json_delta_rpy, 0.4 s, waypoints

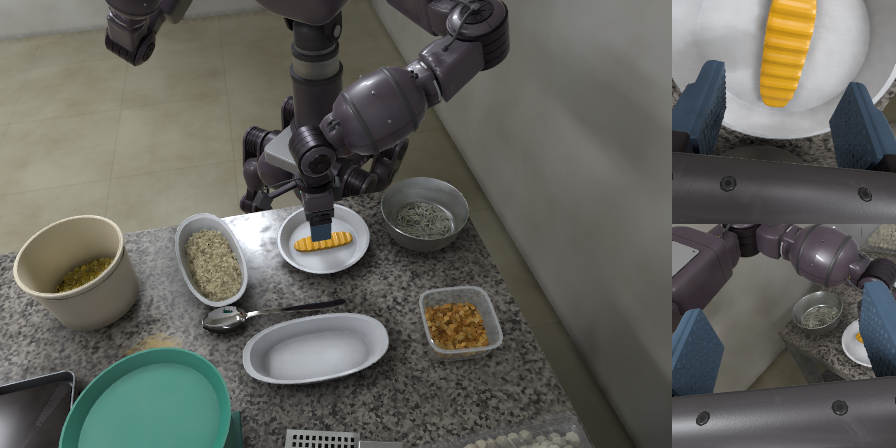R 456 98 1289, -1 100 -7, 99 0 -15, 94. L 595 397 882, 0 0 -100, -71 -70 0, 72. Camera 1116 799 1594, -55 -38 -74, -55 84 -2

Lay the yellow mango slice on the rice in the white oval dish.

{"right": {"position": {"x": -0.1, "y": 0.1, "z": 0.1}}, "left": {"position": {"x": -0.6, "y": -1.1, "z": -29.9}, "rotation": {"roll": 0.0, "pitch": 0.1, "yaw": -0.5}, "grip": 0.58}}
